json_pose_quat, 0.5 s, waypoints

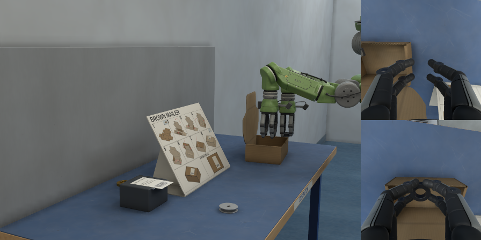R 435 -13 957, -2 -1 -100, 12 99 -1, 5, tips 20 -10 144, 18 11 144, -18 21 146, -18 -23 146. L 514 144 981, 0 0 -100, 17 99 0, 27, tips 18 22 147, 18 -21 147, -18 -21 147, -18 21 147. Base. Camera 498 2014 1350, 20 -96 -17, -98 -21 0
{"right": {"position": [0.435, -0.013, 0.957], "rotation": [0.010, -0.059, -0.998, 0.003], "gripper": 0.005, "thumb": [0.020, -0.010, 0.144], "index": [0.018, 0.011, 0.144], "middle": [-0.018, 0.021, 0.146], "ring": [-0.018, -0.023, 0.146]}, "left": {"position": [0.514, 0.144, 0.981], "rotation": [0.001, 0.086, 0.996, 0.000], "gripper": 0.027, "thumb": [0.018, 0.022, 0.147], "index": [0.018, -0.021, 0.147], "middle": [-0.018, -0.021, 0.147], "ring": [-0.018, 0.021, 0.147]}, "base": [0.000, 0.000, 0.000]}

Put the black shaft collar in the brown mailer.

{"right": {"position": [0.476, -0.006, 0.960], "rotation": [0.001, -0.081, -0.997, 0.001], "gripper": 0.000, "thumb": [0.019, 0.004, 0.137], "index": [0.018, -0.012, 0.131], "middle": [-0.018, -0.010, 0.131], "ring": [-0.018, 0.011, 0.131]}, "left": {"position": [0.513, 0.144, 0.981], "rotation": [0.000, 0.086, 0.996, -0.001], "index": [0.018, -0.022, 0.147]}}
